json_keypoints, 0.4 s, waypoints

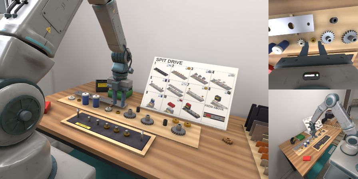R 540 33 909, 1 -1 -100, 0 -100 1, 33. Base. Camera -69 -311 1220, 87 38 -32, 43 -90 9
{"arm": {"points": [538.6, 33.3, 1029.4, 539.6, 59.1, 909.3, 539.5, 6.2, 909.6]}, "base": [0.0, 0.0, 0.000]}

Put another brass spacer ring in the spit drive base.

{"arm": {"points": [536.7, 33.3, 989.7, 537.7, 59.2, 869.6, 537.6, 6.3, 869.9]}}
